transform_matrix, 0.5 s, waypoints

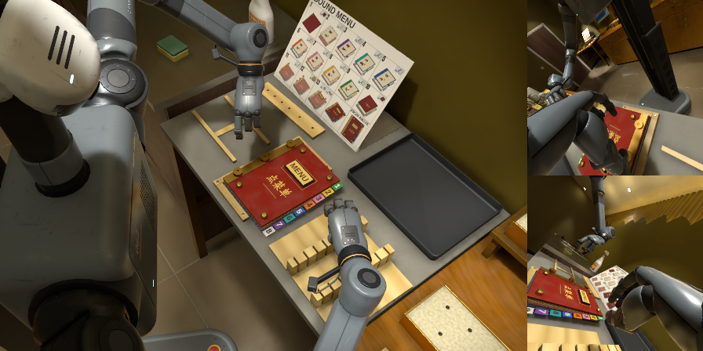R 482 137 153, 5 64 -77, 5 77 64, 12, tips 17 32 123, 25 61 125, 6 61 124, -14 61 121. L 320 437 172, 1 -1 -100, 16 99 0, 39, tips 17 -8 116, 27 -84 117, 6 -44 74, -13 -40 66. Base. Camera 261 -395 1042, 8 61 -79, 99 -13 -1
right matrix: -0.998 0.049 0.047 0.482 0.068 0.766 0.639 0.137 -0.005 0.641 -0.768 0.153; gripper: 0.012; thumb: 0.017 0.032 0.123; index: 0.025 0.061 0.125; middle: 0.006 0.061 0.124; ring: -0.014 0.061 0.121
left matrix: -0.987 0.158 0.011 0.320 0.158 0.987 -0.005 0.437 -0.012 -0.004 -1.000 0.172; gripper: 0.039; thumb: 0.017 -0.008 0.116; index: 0.027 -0.084 0.117; middle: 0.006 -0.044 0.074; ring: -0.013 -0.040 0.066
base: 0.000 0.000 0.000

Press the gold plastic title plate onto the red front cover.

done
